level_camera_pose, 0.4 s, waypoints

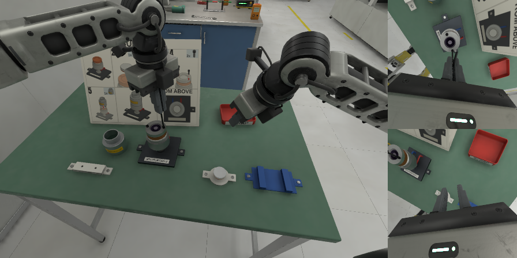R 114 311 326, -23 91 36, 83 -1 55, 24. L -87 298 356, 0 100 -1, 63 0 77, 3. Base. Head -12 47. Camera 493, 0 73 68, 100 0 0
R528578331477591536583499555024 L478574339500600499563500577003 B500500500 E500500

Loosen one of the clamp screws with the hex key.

L478574339501600500491500600000
